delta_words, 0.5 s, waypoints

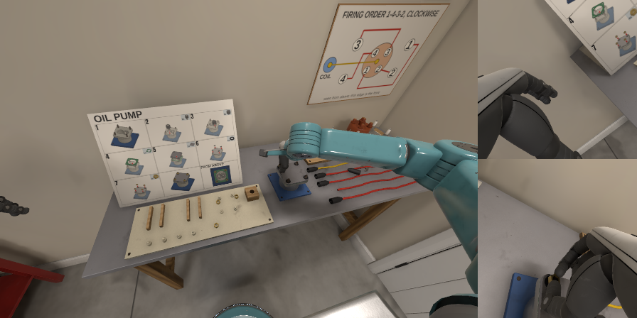R 151 417 387, 0 100 -1, 20 1 98, 2, tips 18 34 106, 18 58 107, 6 45 63. L -473 330 116, 0 100 0, 25 0 -97, 96, tips 15 12 123, 21 -106 124, 4 -106 125. Base. Head -14 44. Camera 481, 0 70 71, 100 0 0

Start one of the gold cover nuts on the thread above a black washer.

R left 2 down 1 near 4 cw 68 close 2t501506497i501493496m500500500 L right 0
